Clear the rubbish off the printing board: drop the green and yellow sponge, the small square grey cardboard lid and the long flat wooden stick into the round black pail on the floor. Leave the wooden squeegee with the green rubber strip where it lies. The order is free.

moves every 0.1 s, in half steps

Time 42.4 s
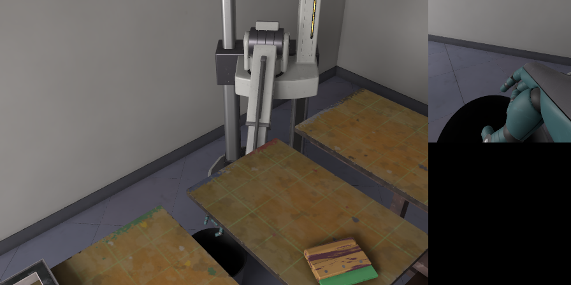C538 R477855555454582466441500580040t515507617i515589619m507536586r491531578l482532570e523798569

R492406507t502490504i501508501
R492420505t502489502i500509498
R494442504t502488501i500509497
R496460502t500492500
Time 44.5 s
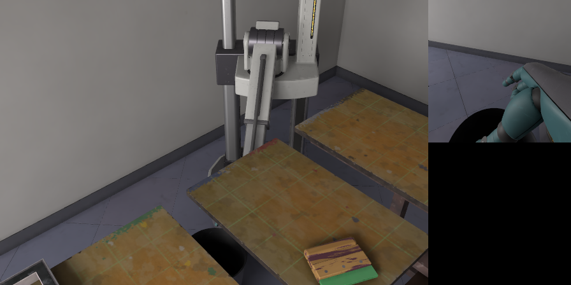C538 R476835557454582466441500580064t515490622i516603618m507536586r491531578l482532570e522780572

hold
hold
hold
hold
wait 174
done
